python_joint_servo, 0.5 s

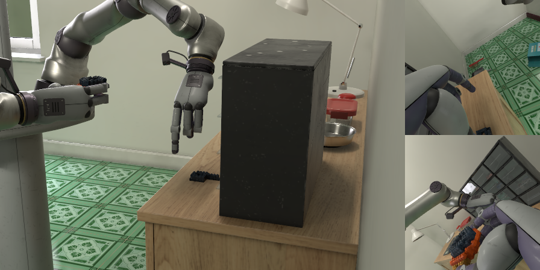R joints 5 65 51 67 86 -28, 569 -38 206, -62 78 -6, 79 62 0, 47, tips 17 15 137, 26 88 138, 6 68 138, -11 28 71. L joints -7 63 44 9 50 -51, 704 121 97, -3 -1 -100, -64 76 1, 60, tips 16 5 137, 28 -106 138, 6 -36 98, -11 -30 88. Camera 1556 -564 435, -72 63 -29, 65 76 1
right.servo_j([0.094, 1.128, 0.886, 1.169, 1.503, -0.481])
right.gripper.move(0.047)
right.move_thumb(0.017, 0.015, 0.137)
right.move_index(0.026, 0.088, 0.138)
right.move_middle(0.006, 0.068, 0.138)
right.move_ring(-0.011, 0.028, 0.071)
left.servo_j([-0.121, 1.107, 0.769, 0.155, 0.880, -0.882])
left.gripper.move(0.060)
left.move_thumb(0.016, 0.005, 0.137)
left.move_index(0.028, -0.106, 0.138)
left.move_middle(0.006, -0.036, 0.098)
left.move_ring(-0.011, -0.030, 0.088)

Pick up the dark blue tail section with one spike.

right.servo_j([0.094, 1.128, 0.884, 1.169, 1.505, -0.480])
right.gripper.move(0.032)
right.move_thumb(0.020, 0.047, 0.130)
right.move_index(0.025, 0.071, 0.135)
right.move_middle(0.005, 0.050, 0.129)
left.servo_j([-0.048, 1.212, 0.596, 0.186, 0.935, -0.982])
left.move_middle(0.005, -0.036, 0.098)
